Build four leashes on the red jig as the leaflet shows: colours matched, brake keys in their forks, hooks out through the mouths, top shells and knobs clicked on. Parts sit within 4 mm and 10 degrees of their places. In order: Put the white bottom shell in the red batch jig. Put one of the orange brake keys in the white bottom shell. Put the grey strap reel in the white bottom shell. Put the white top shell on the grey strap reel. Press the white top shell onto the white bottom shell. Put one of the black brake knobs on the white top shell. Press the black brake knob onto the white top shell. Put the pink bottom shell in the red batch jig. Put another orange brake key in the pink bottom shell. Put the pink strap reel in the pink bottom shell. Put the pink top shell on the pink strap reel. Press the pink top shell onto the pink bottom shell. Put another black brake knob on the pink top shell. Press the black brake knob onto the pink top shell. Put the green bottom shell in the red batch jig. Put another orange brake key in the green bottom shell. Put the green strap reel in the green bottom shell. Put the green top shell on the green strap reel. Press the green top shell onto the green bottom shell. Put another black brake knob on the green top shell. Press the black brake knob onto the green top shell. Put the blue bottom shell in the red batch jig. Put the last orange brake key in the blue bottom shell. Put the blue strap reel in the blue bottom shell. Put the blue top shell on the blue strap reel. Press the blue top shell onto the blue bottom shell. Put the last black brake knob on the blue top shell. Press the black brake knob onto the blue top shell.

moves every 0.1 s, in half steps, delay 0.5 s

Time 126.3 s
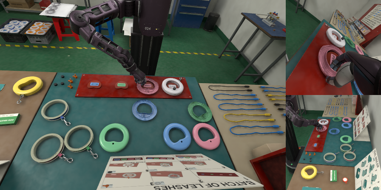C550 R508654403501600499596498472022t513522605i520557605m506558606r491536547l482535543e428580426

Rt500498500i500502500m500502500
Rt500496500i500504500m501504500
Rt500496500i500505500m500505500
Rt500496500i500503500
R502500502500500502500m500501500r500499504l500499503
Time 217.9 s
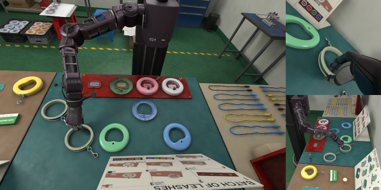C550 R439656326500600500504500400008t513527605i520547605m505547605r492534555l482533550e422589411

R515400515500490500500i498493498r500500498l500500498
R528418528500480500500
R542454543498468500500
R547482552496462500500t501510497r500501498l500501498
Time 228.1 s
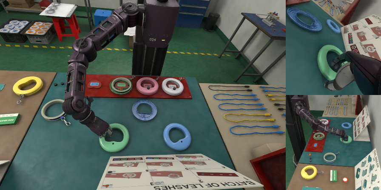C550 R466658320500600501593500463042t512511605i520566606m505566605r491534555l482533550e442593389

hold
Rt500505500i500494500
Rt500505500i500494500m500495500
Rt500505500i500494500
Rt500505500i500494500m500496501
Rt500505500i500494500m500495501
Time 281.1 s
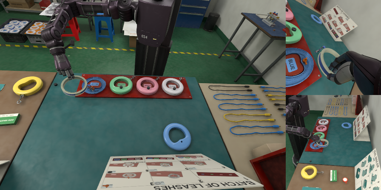C550 R416630384503600494553493415006t513530604i521549606m505549606r491535547l482535543e406578470

R522504534499462498500
R524510533501462497500
R522530529500466496500
R517556523499472498500
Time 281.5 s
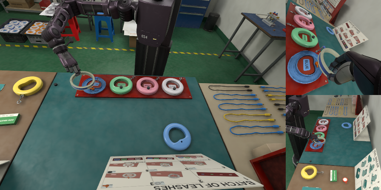C550 R422630392507600494577491436006t513530604i521549606m505549606r491535547l482535543e406577473

R507568510499482498500e499516478
R491560491502492499500
R484546481
R489534485
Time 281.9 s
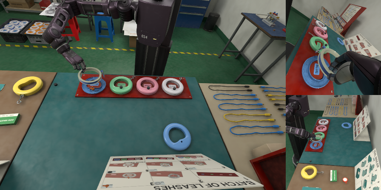C550 R426632400510599495591489460006t513530604i521549606m505549606r491535547l482535543e406578472

R495520494
R499508498
R502502499498500501500
hold
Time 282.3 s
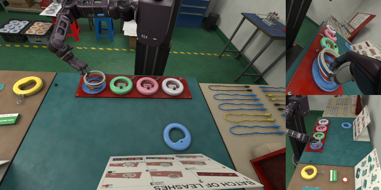C550 R426645400512599496595488471006t513530604i520548606m505549606r491535547l482535543e406583466

hold
R503502501498502501500
R504506500496504502500
R504508500
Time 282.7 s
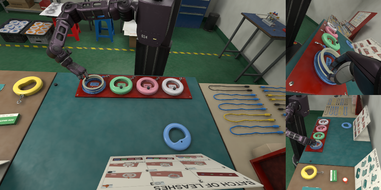C550 R425649399512599497595488471006t513530604i520548605m505549606r491535547l482535543e406584465

R502508499
R502508499
R502508499
R503506501
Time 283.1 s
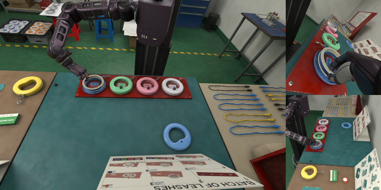C550 R425650399511599495595488470006t513530604i520548605m505549606r491535547l482535543e406584465

hold
R503500501t503511497i499494498m499493496r500501500
hold
hold
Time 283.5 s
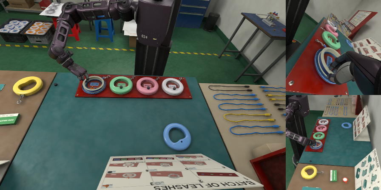C550 R425652399511599494594488469006t513530604i520548605m505549606r491535547l482535543e406585465

hold
R502494499
R502492499
R502492499
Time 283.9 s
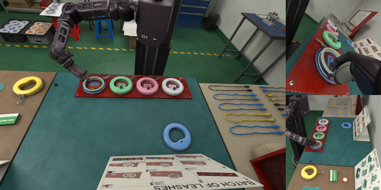C550 R425653399511599494594488469006t513530604i521548606m505549605r491535547l482535543e406585465

R502492499
Rt501512496m500495497
hold
hold
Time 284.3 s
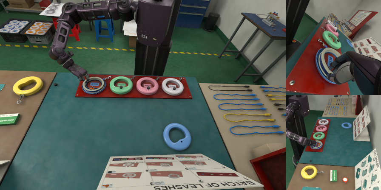C550 R425652399511599494594488469006t514529605i521548606m505548605r491536547l482535542e406585465

R502502499505494502500
R502504499508488503500
R502506499505490502500
R502506499
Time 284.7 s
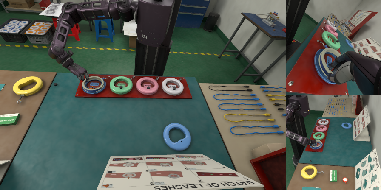C550 R425651398511599494594488469006t514529605i521548606m505548605r491536547l482535542e406584465

R503504501
R503502501
hold
hold
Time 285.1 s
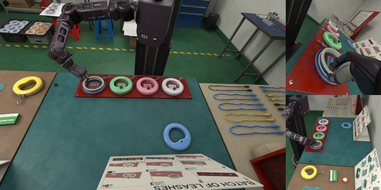C550 R425652398510599498596490474006t514530605i521549606m505549605r491536547l482535542e407586462

hold
Rt500506499i499496499m500497499
Rt501500500i500499500m500499500
Rt500498500i500502500m500502500
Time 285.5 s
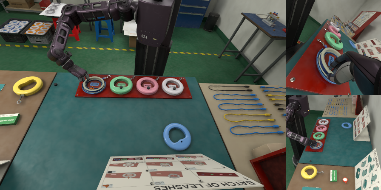C550 R425653399510600499596490475006t514530605i521549606m505549605r491536547l482535542e407586462

Rt500496500i500504500m500504500
Rt500490499i501512499m500511499r500500501l500500501
Rt499480499i499518499m500517500r500500503l501497503
Ri499514499m500513500r500498505l500499504
Rt499491500r500499503l501498505
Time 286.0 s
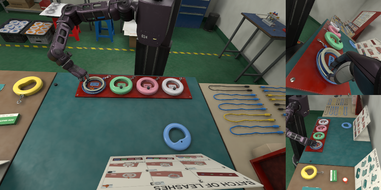C550 R425653399510600499596490475008t514529605i521549606m505549605r491536547l482535542e407586462

Ri499501500r500498505
Rt500502500l501499503
hold
Rt500501500
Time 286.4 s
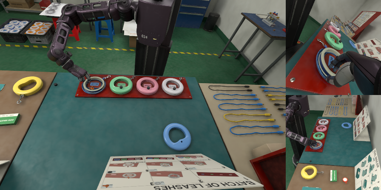C550 R425653399510600499596490475027t514520604i521559605m505559605r491536548l482535543e407586462

R502490499r500500501l500500501
R502474499
R515462493500502500500
R537458480501504502500
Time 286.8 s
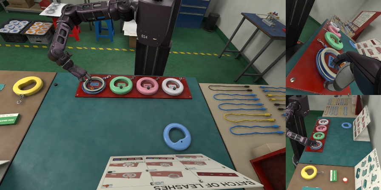C550 R425653399510600499596490475043t513511604i520567605m505566605r492534554l482533548e407586462

R562466467501506502500
R582478453501508502500
R594490445501510502500e503506454
R595496444501512502500
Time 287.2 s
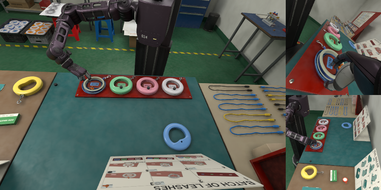C550 R425649398510600499596490474042t513512604i520566605m505566605r492534555l482532550e406585463

R596498446498512501500
R597498448498510501500
R596498446501510502500
R598498445501512502500
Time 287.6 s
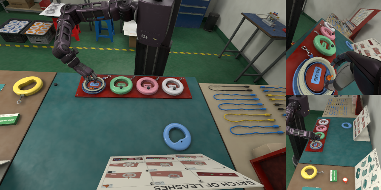C550 R439643390508600499595492470042t513512604i520566605m505566605r492534555l482532550e406585460

R596500446499512503500e530510422
R596498446499510503500e535506420
R596498446501510502500e542506419
R595500447500512500500e548508423
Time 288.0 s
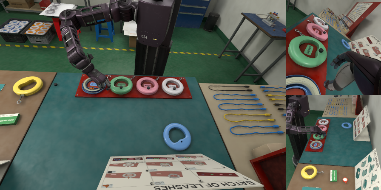C550 R462643377506600499592494461042t513512604i520566605m505566605r492534555l482532550e410588443

R596500446498512501500
R597500448499510503500
R596498446499510503500
R596498446501512502500
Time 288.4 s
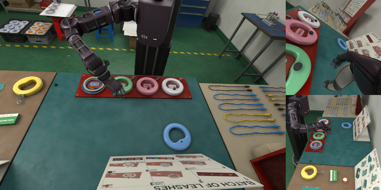C550 R482643366505600499589496454042t513512604i520566605m505566605r492534555l482532550e418590425

R595498447501512502500
R595500447499512503500
R596500446499512503500e594496445
R596500446499512503500
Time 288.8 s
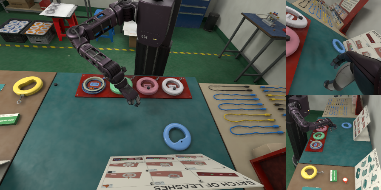C550 R500643355504600499585497448042t513512604i520566605m505566605r492534555l482532550e427592413

R592504446499510503500
R587512451501510502500
R575522458501510502500
R556532469
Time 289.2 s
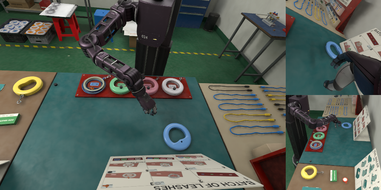C550 R523643342502600500580498440042t513512604i520566605m505566605r492534555l482532550e451593396

R535536479498504501500
R515532491
R504522498
R500510500
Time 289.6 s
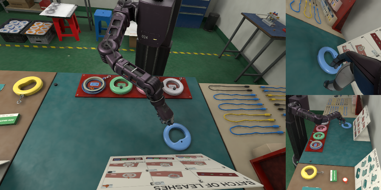C550 R540645333501600501576500435042t513512604i520566605m505566605r492534555l482532550e468593390

hold
hold
hold
hold
